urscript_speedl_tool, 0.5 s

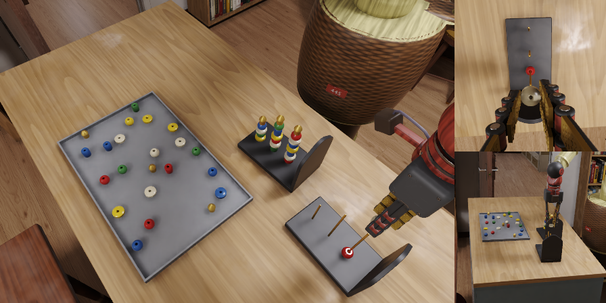R 242 460 177, 0 100 1, 80 -1 61, 25. Base. Camera 668, 0 83 55, 100 0 0

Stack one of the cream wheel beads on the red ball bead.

speedl(in_tool([-0.001, 0.001, 0.084, 0.01, 0.01, 0.02]), a=5)
rq_move(213)
set_base([0.000, 0.000, 0.000])
